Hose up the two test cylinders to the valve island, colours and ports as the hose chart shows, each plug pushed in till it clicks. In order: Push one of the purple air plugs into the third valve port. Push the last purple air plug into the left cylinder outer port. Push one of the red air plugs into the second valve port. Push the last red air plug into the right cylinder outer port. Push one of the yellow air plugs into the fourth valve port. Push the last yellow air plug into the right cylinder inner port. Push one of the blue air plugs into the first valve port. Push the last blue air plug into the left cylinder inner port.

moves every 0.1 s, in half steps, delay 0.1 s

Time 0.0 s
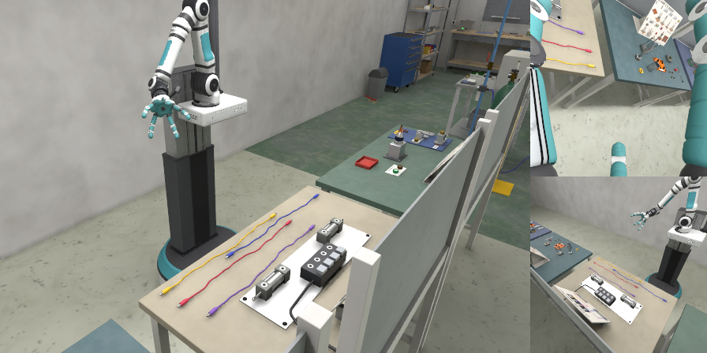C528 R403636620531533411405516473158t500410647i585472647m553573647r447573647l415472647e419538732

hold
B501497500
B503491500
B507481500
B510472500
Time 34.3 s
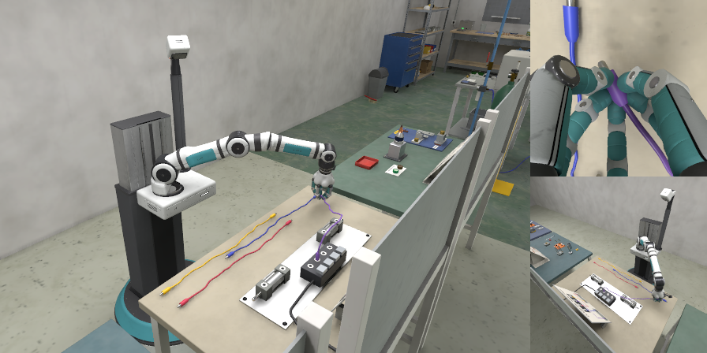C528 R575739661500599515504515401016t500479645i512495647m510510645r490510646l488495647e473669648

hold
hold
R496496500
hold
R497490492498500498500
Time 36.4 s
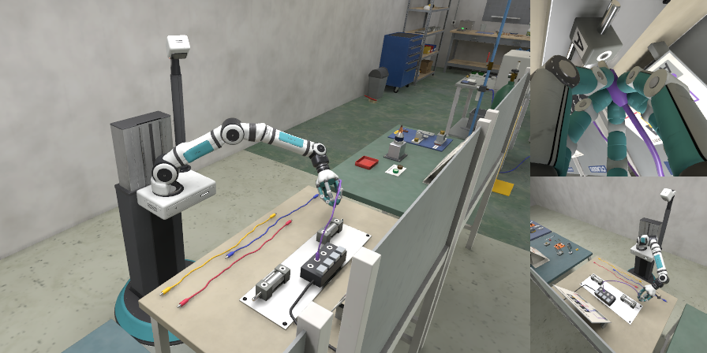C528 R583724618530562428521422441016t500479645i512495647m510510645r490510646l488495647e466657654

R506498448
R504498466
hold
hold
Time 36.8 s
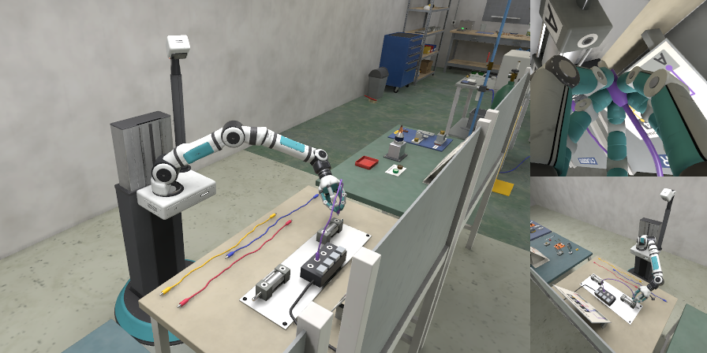C528 R585724608531558425522419446016t500479645i512495647m510510645r490510646l488495647e467658650

hold
hold
hold
hold
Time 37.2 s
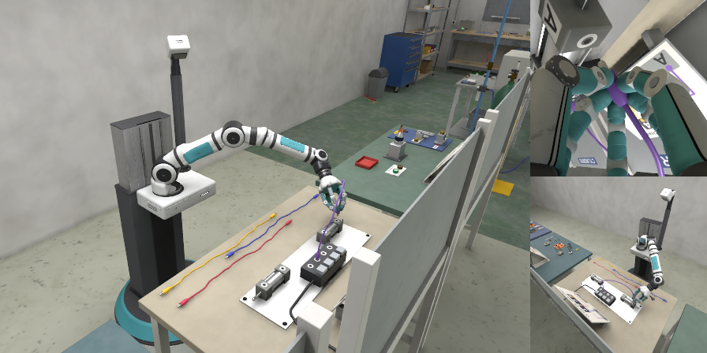C528 R585724608531558425522419446016t500479645i512495647m510510645r490510646l488495647e467658650

R496514498
R494528497
R494528497
R496514500
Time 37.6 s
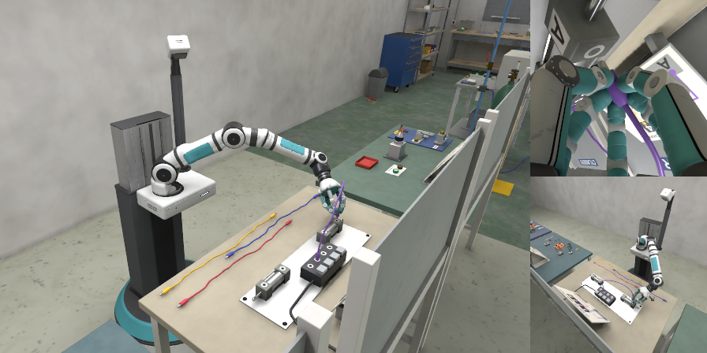C528 R585728608531558425522419446016t500479645i512495647m510510645r490510646l488495647e468659650

R496508500
R496506500
R498508500
R498508500
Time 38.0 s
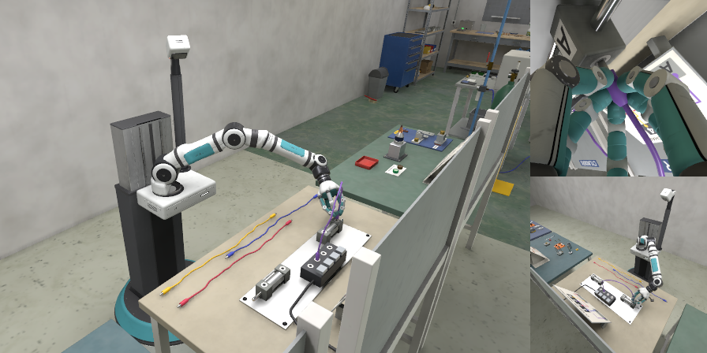C528 R585730607531558425522419446016t500479645i512495647m510510645r490510646l488495647e468660650

R498512500
R498514500
R498512500
hold
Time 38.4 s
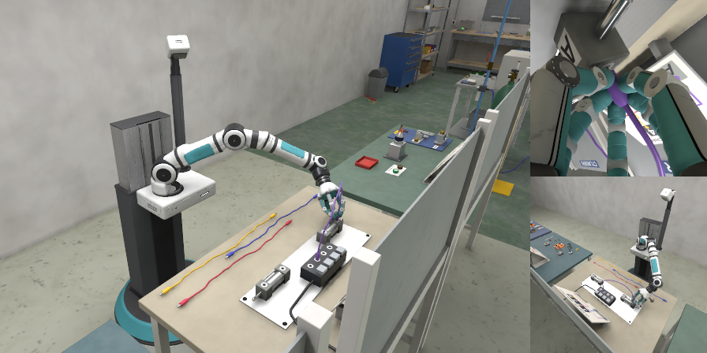C528 R585732608531558425522418446016t500480645i512496647m510510645r490510646l488496647e469661650

hold
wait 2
R498508496513500506500
R499508494525500509500
R499508494531500512500
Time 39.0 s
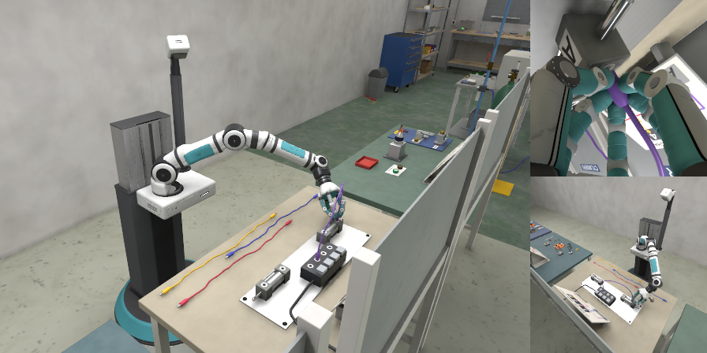C528 R585732607530563428523422442016t500480645i512496646m510510645r490510646l488496647e469661649

R499508494533500514500
R499508494533500514500
R499510492531500512500
R499520494519500508500
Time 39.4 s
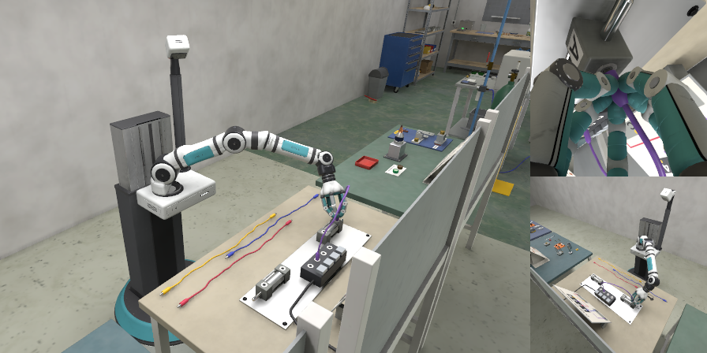C528 R585732607524579443529439427012t500486642i512496647m510510645r491510645l488496647e470663645

R498528498506498503500
R496534502498498500500
R496538502494500499500
R496538502492502499500
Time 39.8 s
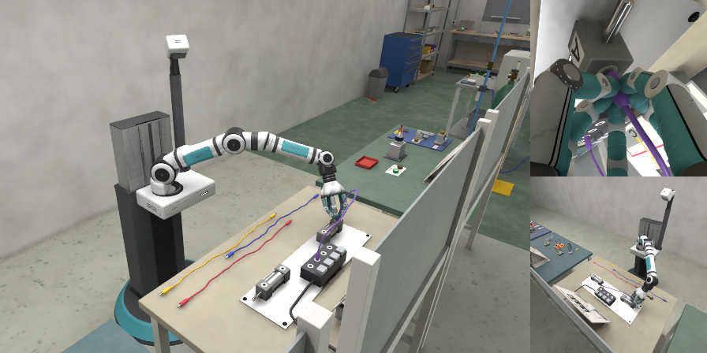C528 R585733607524581446530441425011t500488640i512498646m511510645r490509645l488498646e471664644

R496526502488500497500t500505497
R496526502488500497500r518480482
R496524502488500497500
R496514502
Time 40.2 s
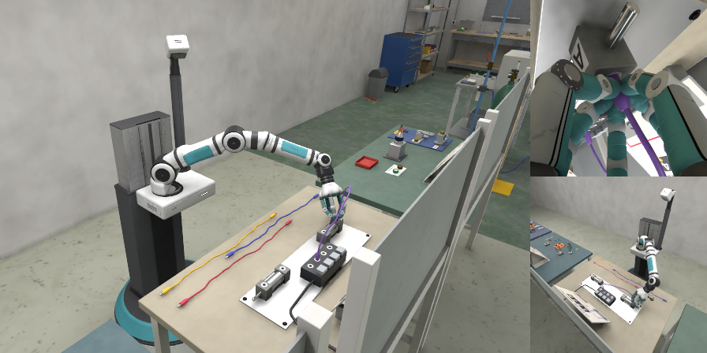C528 R585734608526575439528434430011t500488640i512499646m510510645r490510646l488498646e470663646

R498504498502500502500m483480483
R498498496507500505500
R499492494509500505500r518480482
R498492496508500503500t500506497m483482484
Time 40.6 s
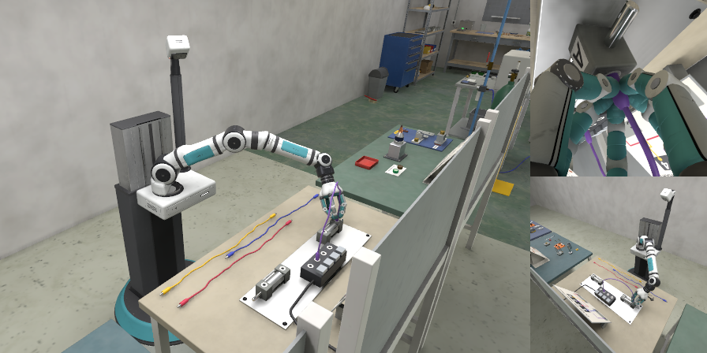C528 R585734607525576440529435430011t500487641i512497646m510509645r490509646l488497646e470662646

Rt500507496i474508481r518482483l526509481
hold
hold
hold
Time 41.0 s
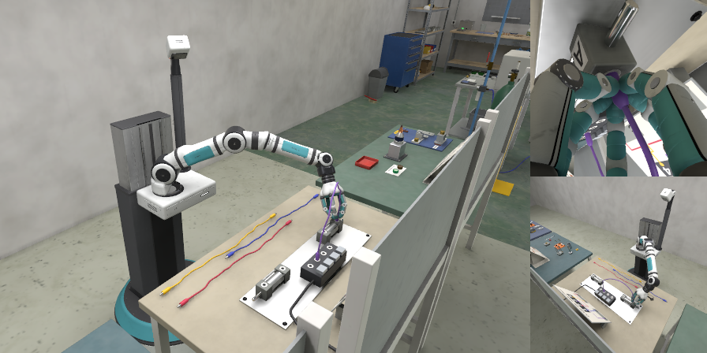C528 R585734607524578442529437428011t500487641i512497646m511509645r490508646l488497646e470663645

hold
Rt500505497i484506489m489490491r511489491l517506489
Rt500501500i497501499m498498499r502498499l503501499
R498496498502500500500t500499500i501500500m500501500r500501500l499500500
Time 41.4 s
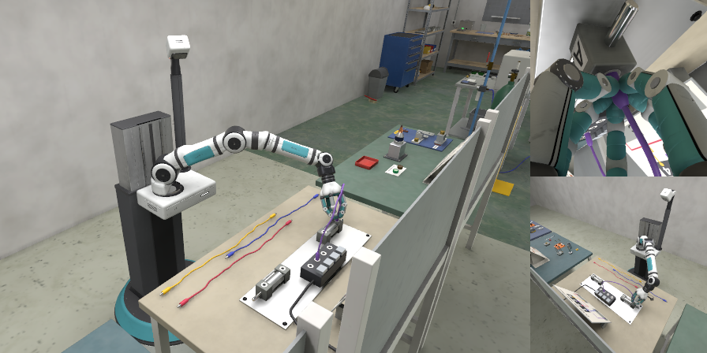C528 R585734607524578442529437428011t500487641i512497647m511509645r490509646l488496646e470662645

hold
R498496500t500499499i500500499m500501499r500501499l500500499
R496492504502500500500i500500499l500500499
R493482507t500496500i503499499m502503499r498503499l497499499
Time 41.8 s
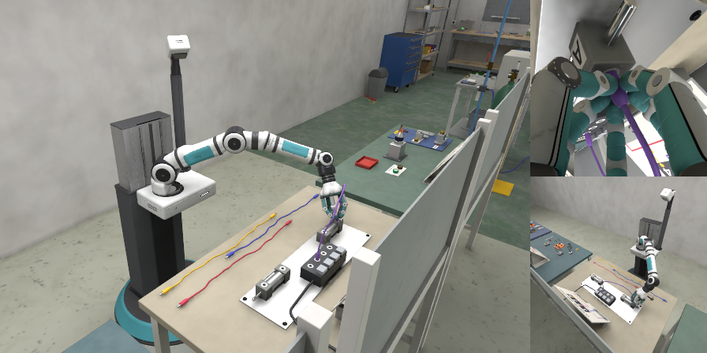C528 R585733607524579443529438427015t500485641i514496647m512511646r488510646l485495647e470663645

R490472515t500490503i509497499m505508500r496509499l492498499
R484466530t500489505i512496500m504509501r496510501l489497500
R479460544t500492504i508497500l492497500
R473460559t500496503i504498501m500504501r499504501l496498501
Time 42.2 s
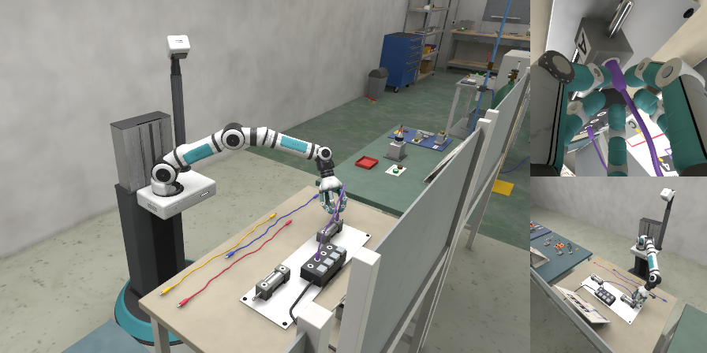C528 R583727612524579443529439427032t500475644i523493646m515518646r485518646l478493646e468659646

R470466565
R479480544t500501501
hold
Rm500501500
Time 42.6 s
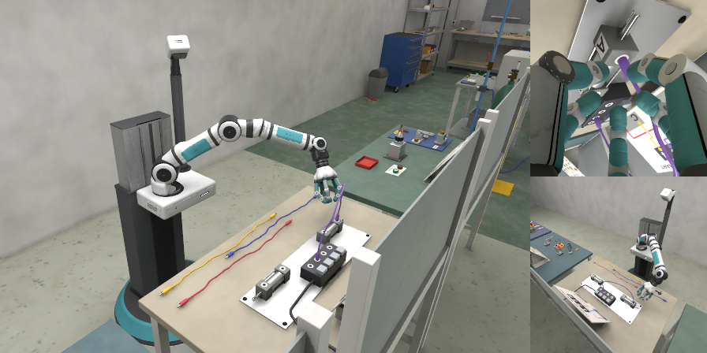C528 R579722622524579443529438427036t500473647i525492647m515520646r485521646l475492647e464652651

hold
R492496499502500500500
R474496499510504499500
R452496494518510498500
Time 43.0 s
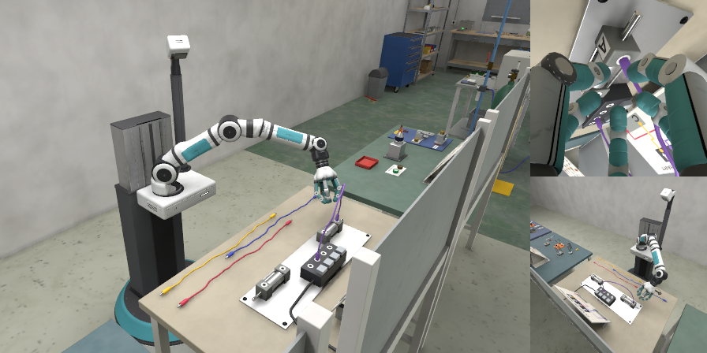C528 R578722622523580444529440426036t500474647i525492647m515521646r485521646l475492647e463652651

R433496490529518493500
R421498489540526486500
R415498490548536481500
R413500490553544478500
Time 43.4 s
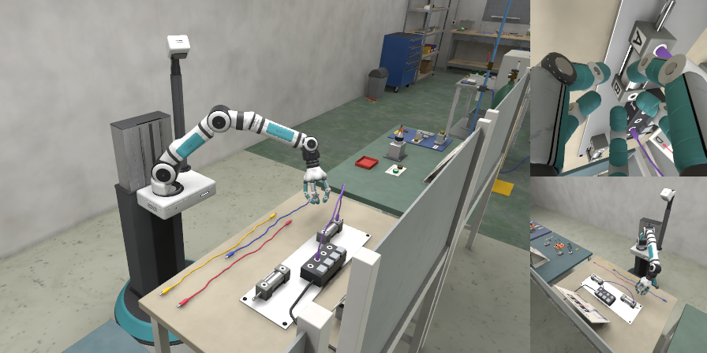C528 R564722621522589461513458410036t500474647i525492647m515521646r485521646l475492647e453640647

R417502488553550478500
R417506488551554478500
R415512490547556479500
R413518490544556483500
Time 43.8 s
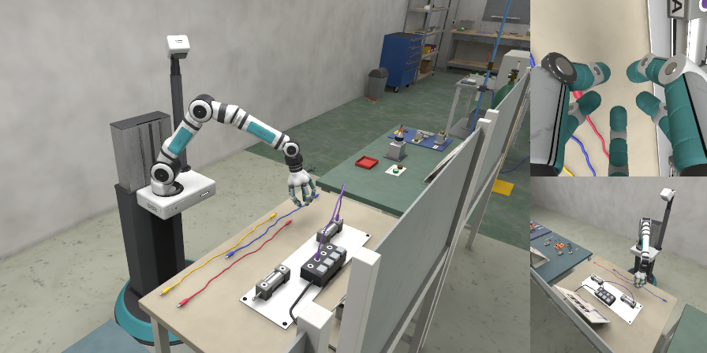C528 R546724619529595487473495404036t500474647i525492647m515521646r485521646l475492647e437627641

R419526491538552488500
R428532492527542495500
R444532496516524500500
R460526497
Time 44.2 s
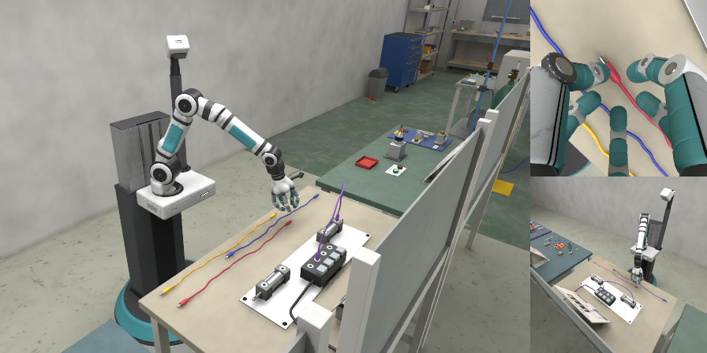C528 R530730618534594499442520421036t500474647i525492647m515521646r485521646l475492647e424621639

R478514497
R492504499500500500500
hold
hold
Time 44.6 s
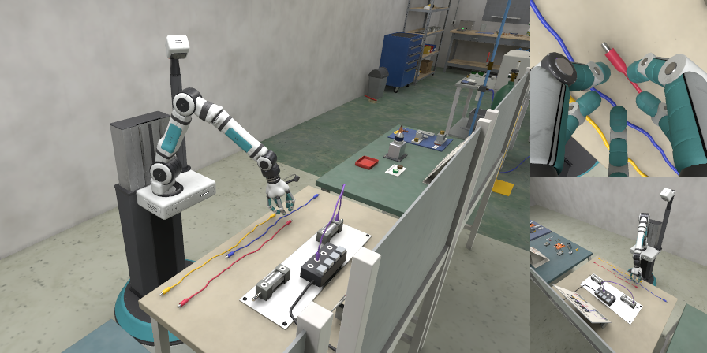C528 R527733618533594500441521422036t500474647i525492647m515521646r485521646l475492647e422620639

R506512501501500512500
R514526500503498523500
R518536498505498527500
R518534498505498527500
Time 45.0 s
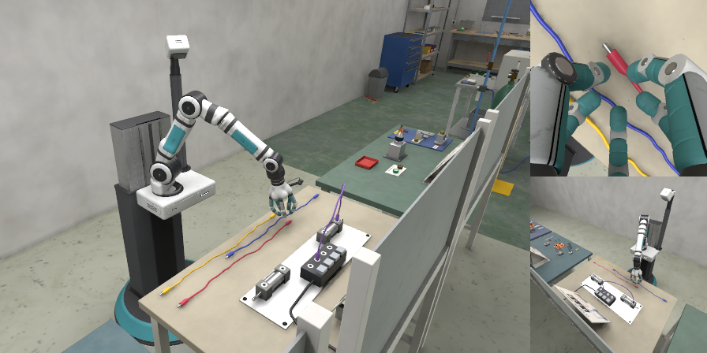C528 R529737618523597502440516422036t500474647i525492647m515521646r485521646l475492647e428623637

R518534498505498527500
R516534500503498525500
R508532499502498514500
R500528500
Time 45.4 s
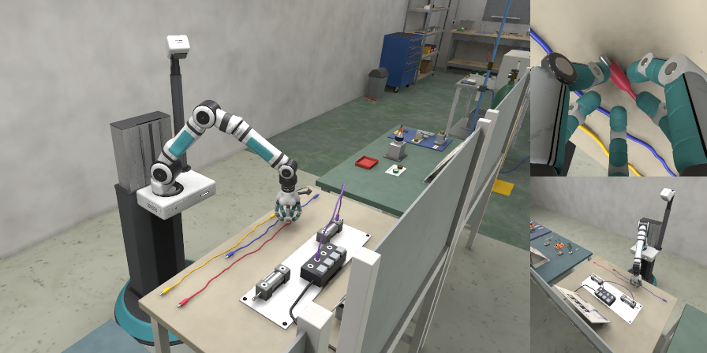C528 R532745618504600505439506421036t500474647i525492647m515521646r485521646l475492647e442631635

R496520500
R498512500
R498508500
hold
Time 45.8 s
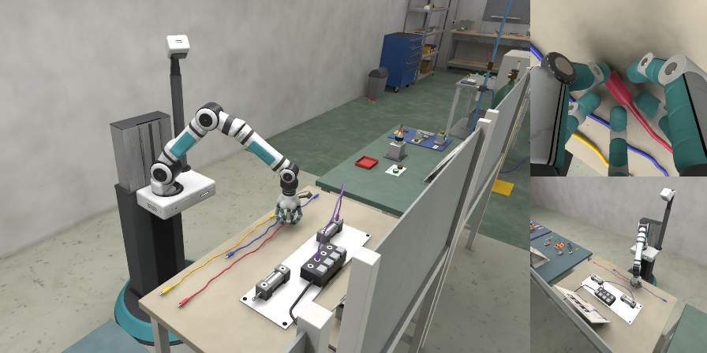C528 R533749618504600505439507421036t500474647i525492647m515521646r485521646l475492647e445634634

R494506499
hold
hold
hold
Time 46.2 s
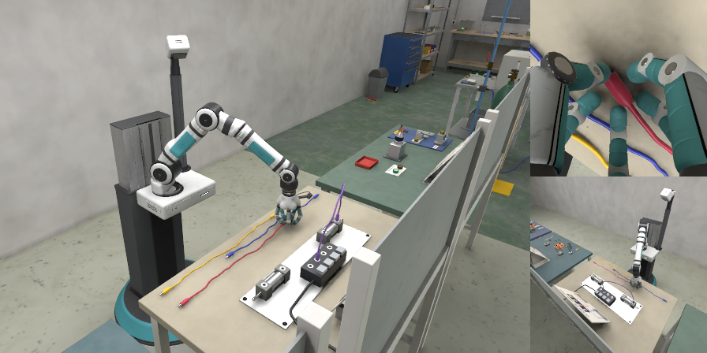C528 R533749618505600506439507421036t500474646i525492647m515521646r485521646l475492647e445634634

hold
hold
hold
hold
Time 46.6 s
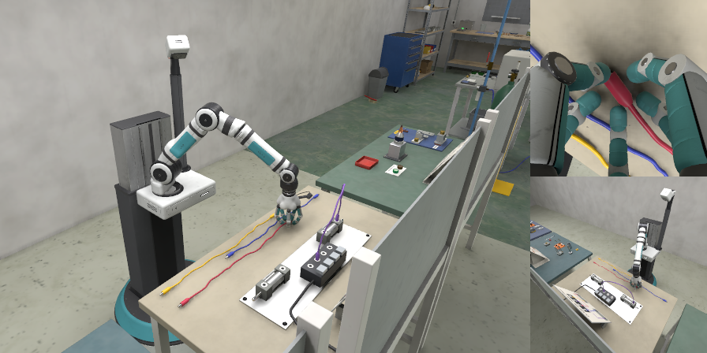C528 R533749618505600506439507421036t500474646i525492647m515521646r485521646l475492647e445634634

hold
Ri498501500m500499500r501499500l502501500
Rt500499500i495502500m498497500r503497500l505502500
R496504500500500500500l505502500
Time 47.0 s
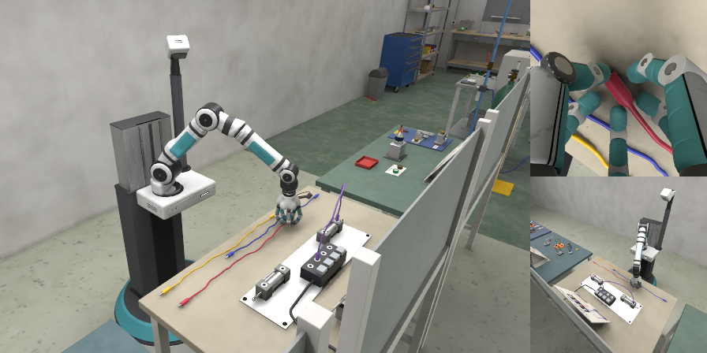C528 R533749618505600506439507421035t500474646i524492647m515521646r485520646l476492647e445634634

Ri495502499m497497500r503496500l505502499
Rt500499501i495502500m497496500r503496500l506502500
R496502500500500500500t500499501i495502500r503496500
R496502500502500500500i496501500m497496500r503496500l505501500
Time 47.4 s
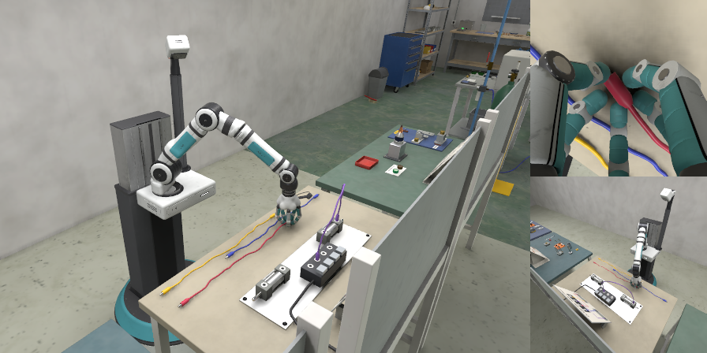C528 R533749618505600506439508421029t500473646i518494647m512517647r488516647l482494647e445634634

R496500498502500498500i495502500m501500500r503496500l506502500
R496498498504500496500i495502500r500499500l506502500
R496494500507500495500i497501499l506502499
R496490500507500495500t500504499i494502497m496495498r504495497l506502497
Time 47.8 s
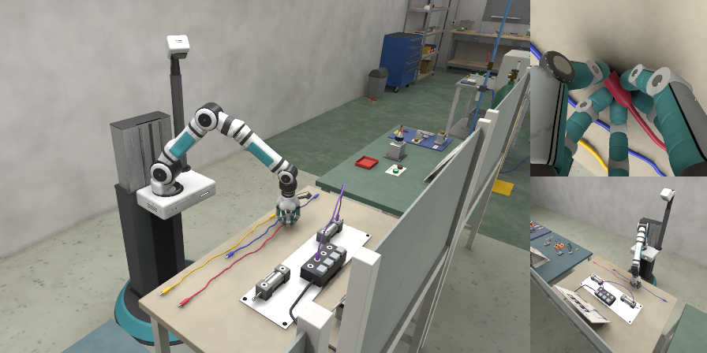C528 R533749617507599509439511422028t500473647i515495648m513517647r489514648l487496648e444633633

R496484500504500496500t500511495i484505490m489486492r511486491l515505490
R496480500t500518491i476507483m484479485r516479484l524507482
R496476500t500519490i473508480m483478482r517477481l527508480
R498472500l526509480
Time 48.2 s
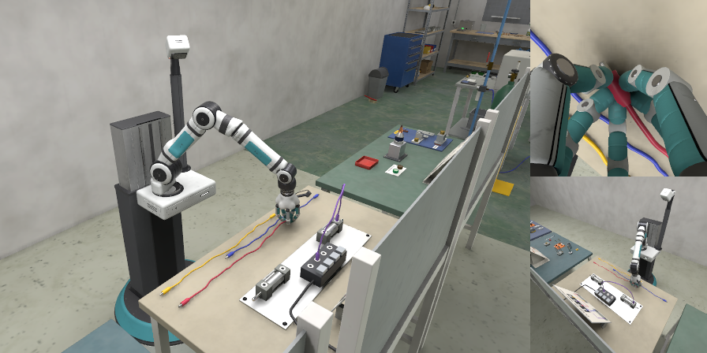C528 R532746618509599512439515422018t500480644i514495647m511512645r491510646l489496647e442632633

R498470500t500513493m484481484
R498468500
R498466500
R498476500
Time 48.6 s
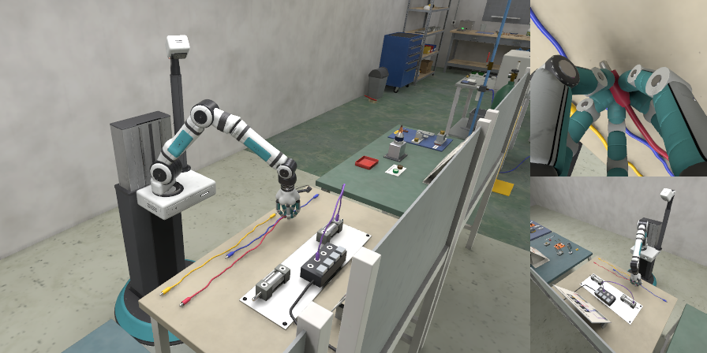C528 R532740618509599512439515422017t500480644i514495647m511512645r491510646l489496647e440630633

hold
hold
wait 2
R504484484498500498500
R512468467494496497500
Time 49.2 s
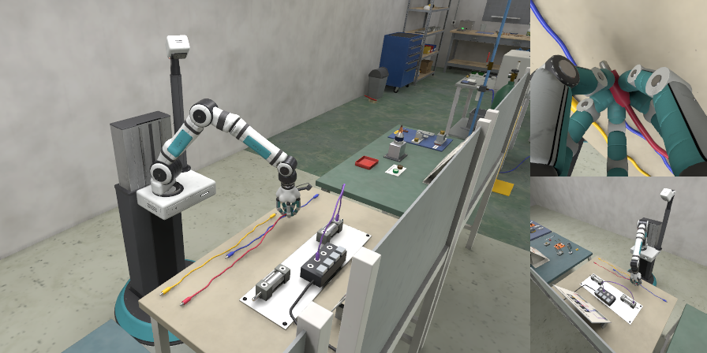C528 R532738618509599512439515422017t500480644i514495647m511512645r491510646l489496647e439630633

R518458452484490498500
R522458446474484499500
R527460443466478500500
R527464439459474503500
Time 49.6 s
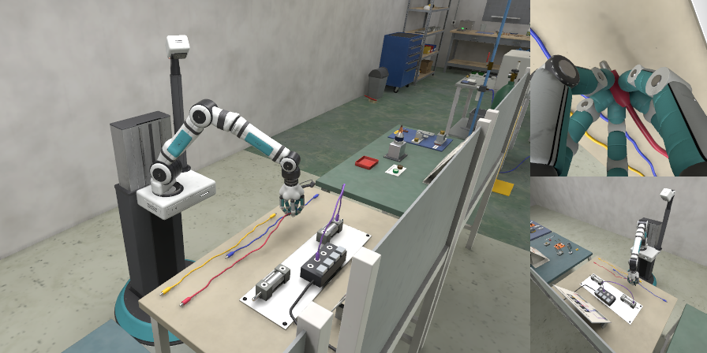C528 R537731608510600502445507417017t500480644i514495647m511512645r490510646l489496647e439630633

R527470439457474509500
R527478439454474511500
R527488441454476513500
R525492442456478515500
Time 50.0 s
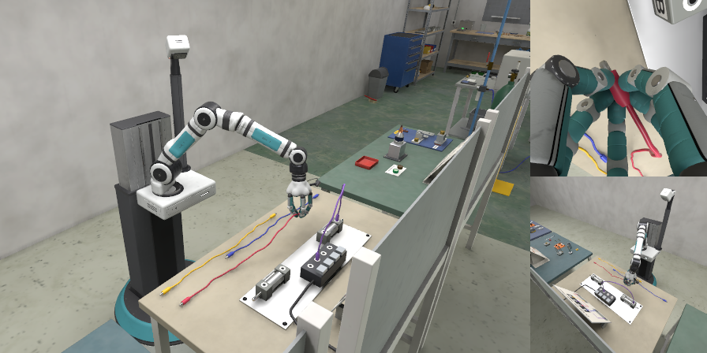C528 R543725594507596474462478410017t500480644i514495647m511512645r490510646l489496647e444633633

R527496443456480517500
R527498441454482519500
R527502439453484521500
R530504433453486521500
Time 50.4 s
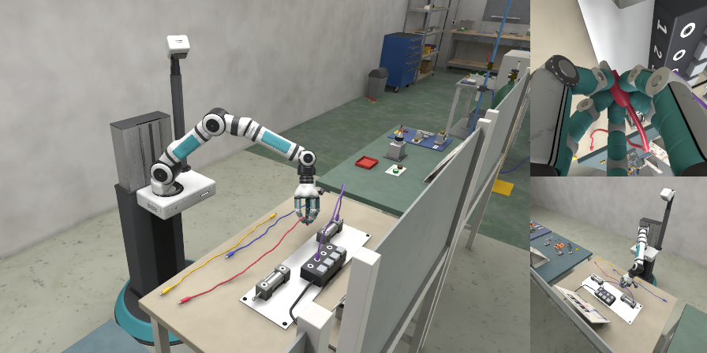C528 R549724581502584445480447418017t500480644i514495647m511512645r490509646l489496647e452640634

R533504423452488519500
R536504416454492517500
R536504418465496510500
R531502427479498504500
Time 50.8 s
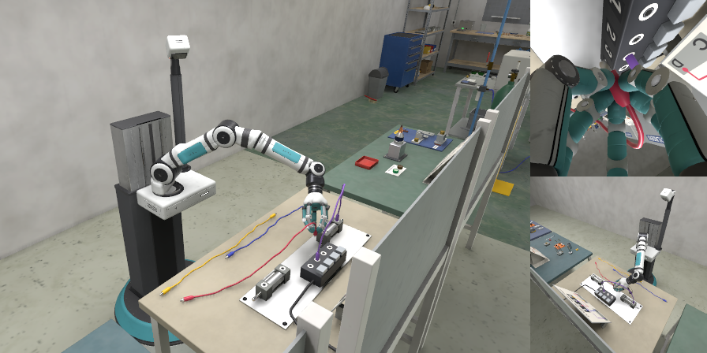C528 R557724564497561421496421439017t500480644i514495647m511512645r490509646l489496647e463654632

R521500440490500501500
R515500457
R507500477
hold
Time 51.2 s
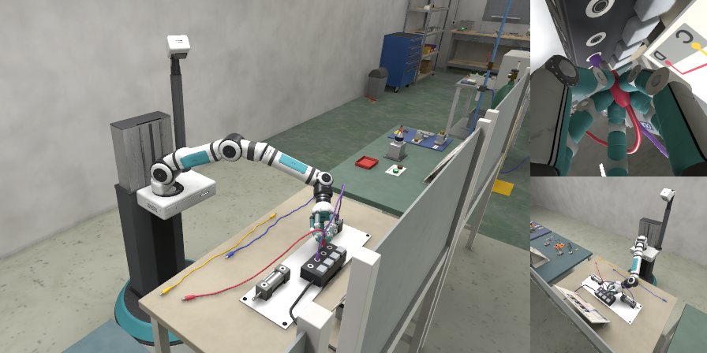C528 R562725551495553416498415447017t500480644i514495647m511512645r490509646l489496647e469665627

hold
hold
hold
R498498500
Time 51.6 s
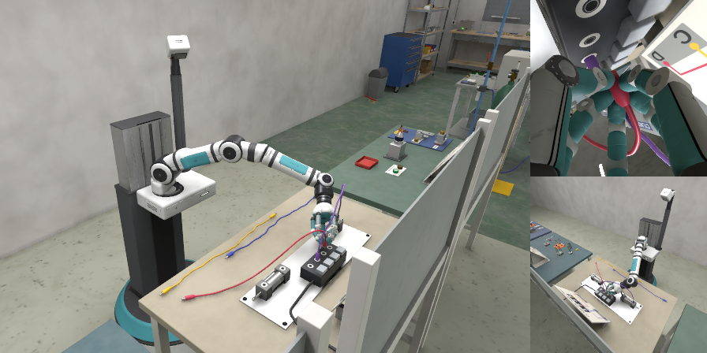C528 R563725550496553415497415447017t500480644i514495647m511512645r490509646l489496647e469666627

hold
R498502500
R498514502
R498524502
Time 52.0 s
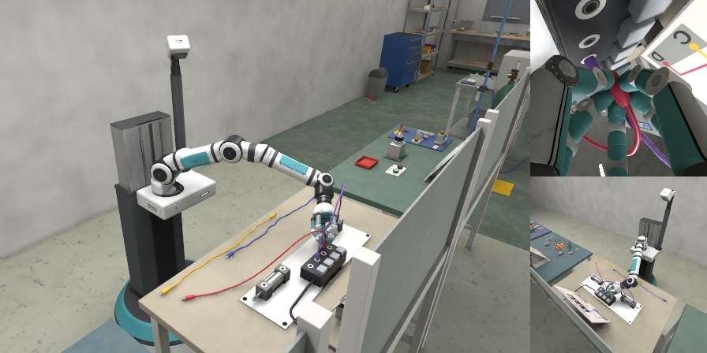C528 R563725550496553415497415447017t500480644i514495647m511512645r490509646l489496647e469666627

R498522502
R498514500
R496508500
R496506500
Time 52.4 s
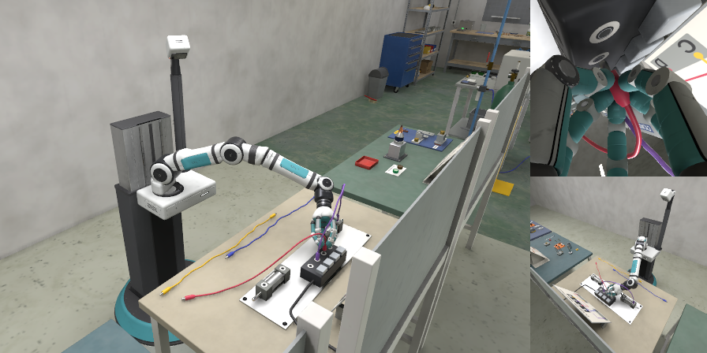C528 R563730550496553415497415447017t500480644i514495647m511512645r490509646l489496647e470668627

R496506500
R498508500
R498512502
R498514500
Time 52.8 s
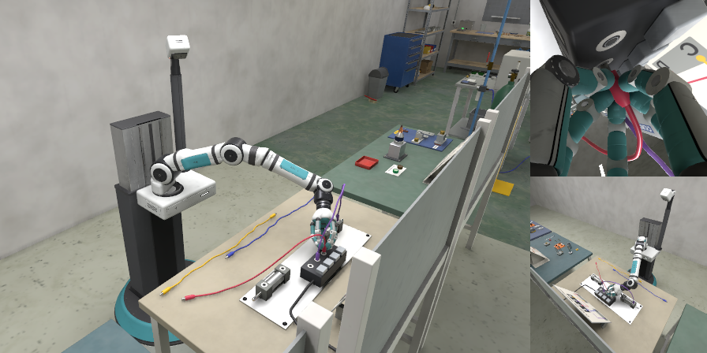C528 R563731550496553415497415447017t500480644i513495646m511512645r490510646l489496647e470669627

R498512500
hold
hold
R498510498514500500500
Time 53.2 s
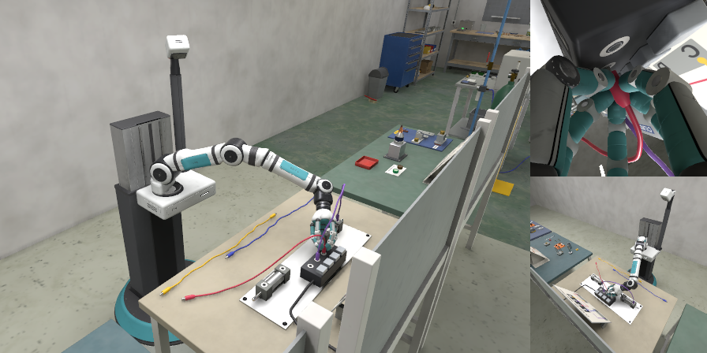C528 R563732550496553415497415447017t500480644i513496646m511512645r490510646l489496647e471669627

R498510496527500497500
R497508494532500498500
R496506496534500498500
R498506496534500498500
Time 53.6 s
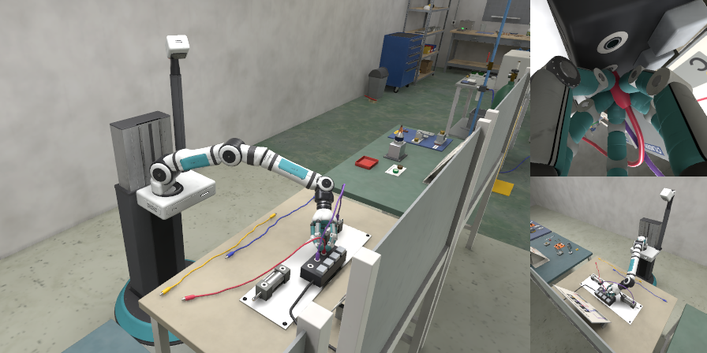C528 R563733549496567426496426433016t500481644i513496646m511512645r490509645l489497646e470668624

R498506496532498498500
R496516496520498498500
R498524500t500506497r517481483
R498530502498500502500
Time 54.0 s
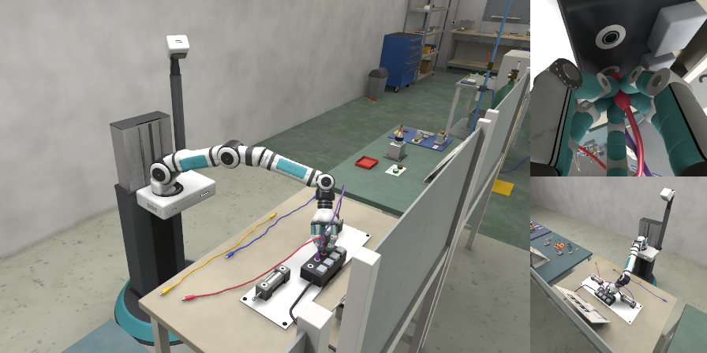C528 R563733549498579438496438421012t500487640i513497646m511511645r490509645l489497646e469669620

R498532502494500501500i474507482l526507481
R498528504490500501500
R498524504488500501500
R500524504488500503500
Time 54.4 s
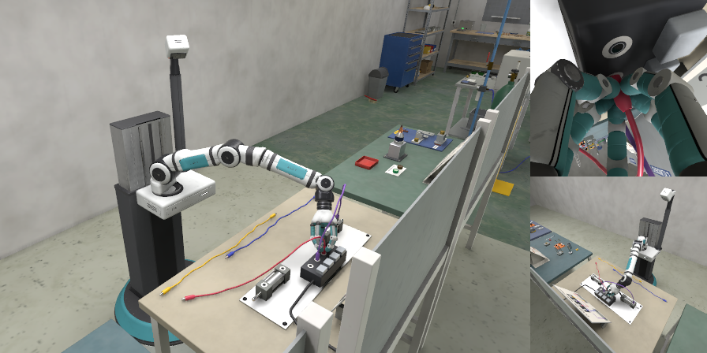C528 R563735550498574433496433426012t500488640i513499645m511511645r490510646l489499646e469669621

R499522506490500503500
R498512504m483481484
R498502502502500500500
R498496498508500501500
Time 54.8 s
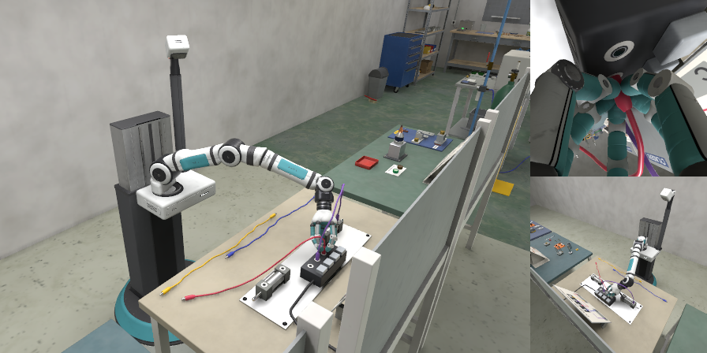C528 R563735550497570429496428430012t500488640i513499645m511512645r490510646l489499646e469669623

R498490498510500499500
R498492498508500499500
Rt500506496m484483485r517482483l526508480
Ri474508482m484484486
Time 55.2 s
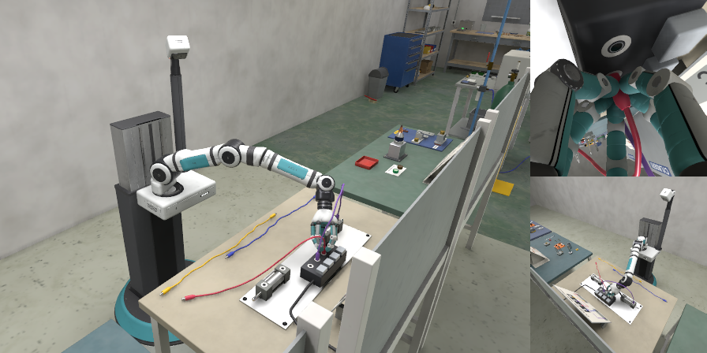C528 R563734550497574433496433426011t500487641i513497646m511510645r490509646l489497646e469669622

Rr517483484
Rt500505497i480506487m488488490r513486489l520507486
Rt500501499i493502496m496496497r505495497l507502496
R498494500t500499500i500500499m500500499r500500499l500499500
R498494500502500498500i501500500m500501500r500500499l500500499
Rt500499500m500501499r500501499l500500499
R498494502t500499500i501500499l500500499
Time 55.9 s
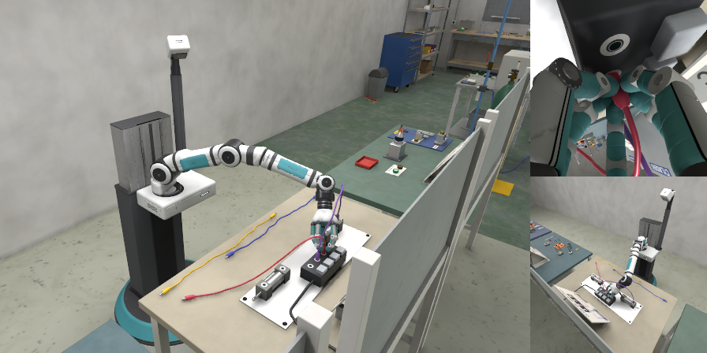C528 R563734550497575434496434425015t500486641i515496646m512512645r488510646l486496647e469668622

R498492504502500500500t500497500i503499499m502502499r499502499l498500499
R497482508t500491503i507497500m504507501r497507500l494498500
R496474516t500489504i509496501m503507502r496511500l490497500
R499464530t500491504m502506502r497509501l490497500
